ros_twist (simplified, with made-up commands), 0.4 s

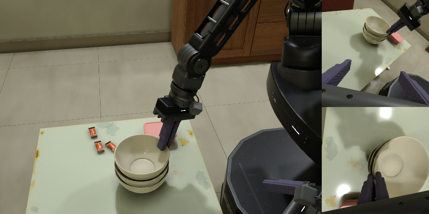R 534 11 115, 29 12 -95, 87 38 32, 5. L 405 304 211, 36 -69 -63, -79 -59 19, 110. Camera 658 659 775, -14 -77 -62, -99 17 1

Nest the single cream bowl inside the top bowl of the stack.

right_twist: {linear: {x: 0.002, y: -0.002, z: -0.010}, angular: {x: 0.00, y: 0.00, z: 0.00}}
right_gripper: {position: 0.000}
left_twist: {linear: {x: 0.000, y: 0.000, z: 0.000}, angular: {x: 0.00, y: 0.00, z: 0.00}}
left_gripper: {position: 0.110}
